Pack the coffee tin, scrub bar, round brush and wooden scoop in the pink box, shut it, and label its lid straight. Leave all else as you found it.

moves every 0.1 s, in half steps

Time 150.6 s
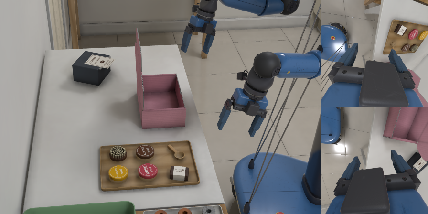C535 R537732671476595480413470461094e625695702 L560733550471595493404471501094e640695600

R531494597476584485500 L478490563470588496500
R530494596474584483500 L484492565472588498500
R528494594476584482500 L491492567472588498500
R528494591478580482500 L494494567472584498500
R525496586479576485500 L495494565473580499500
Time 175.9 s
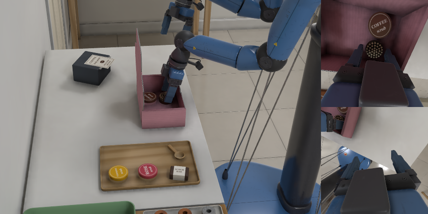C535 R515730689474593476432500573094e606694684 L510758634475597497488500599065e591692592

L500406500
L502404492
L506426456500502502500
L511458418500504502500
L516486391500506500500
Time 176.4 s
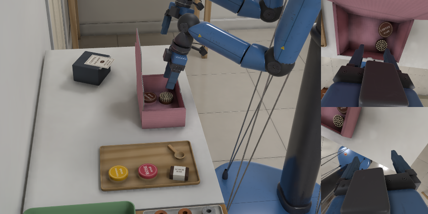C535 R515730689474593475432500573094e606694684 L511739622474596498491500600060e596694587

L516504379500508502500
L517512377500508502500
L519514377498508501500
L516514379498508501500
L516512379500508502500
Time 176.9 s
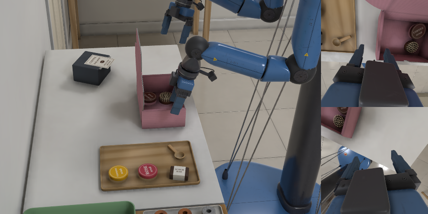C535 R516730689474593475432500573094e606694684 L516742588472596500499499600060e610695579

L517512377500508502500
L517512377497508503500
L515512376497506503500
L517514377498506501500
L517514377498508501500
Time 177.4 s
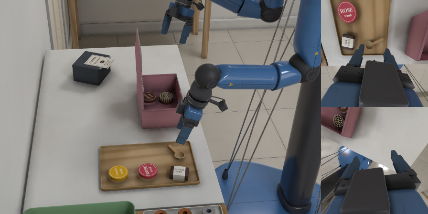C535 R516730689474593475432500573094e606694684 L521746554470595502506500600060e613695581

L516514379498508501500
L513510392500506502500
L511508412500506500500
L506504450
L502500484498500500500
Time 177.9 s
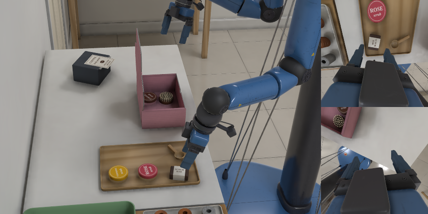C535 R515730689474593476432500573094e606694684 L523748532469595504511499599060e606695577

L500500500
hold
hold
hold
L494522501
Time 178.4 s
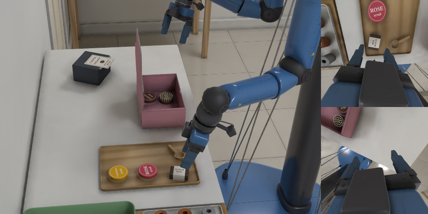C535 R516730689474593476432500573094e606694684 L523749532469595503511500599060e606695577

L487542501
L487542501
L489536502
L489534502
L489530502
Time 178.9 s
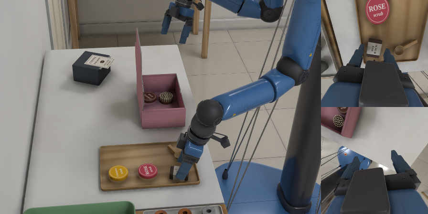C535 R516730689474593476432500573094e606694684 L520760533470595503511500599060e604695576

L494518501
hold
hold
L500498500500500500464
hold
L500500500
